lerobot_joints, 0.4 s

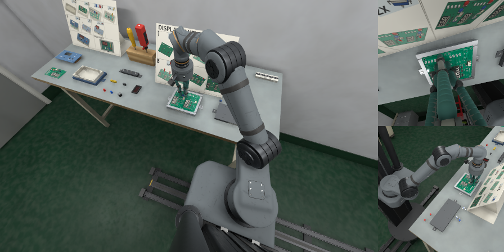R joints -9 -45 45 66 -24 82 1, 486 393 33, 1 0 -100, 49 -87 0, 21. Torso joints 620. Base. Camera 0 190 635, 44 16 -88, 33 -94 0
{"j1.pos": -8.9, "j2.pos": -44.9, "j3.pos": 44.6, "j4.pos": 66.1, "j5.pos": -23.8, "j6.pos": 82.0, "j7.pos": 0.8, "grip.pos": 16, "t1.pos": 620.4, "forward.pos": 0.0, "left.pos": 0.0, "turn_left.pos": 0.0}

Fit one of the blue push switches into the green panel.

{"j1.pos": -9.1, "j2.pos": -44.7, "j3.pos": 44.3, "j4.pos": 66.0, "j5.pos": -24.0, "j6.pos": 82.5, "j7.pos": 0.6, "grip.pos": 17, "t1.pos": 620.4, "forward.pos": 0.0, "left.pos": 0.0, "turn_left.pos": 0.0}
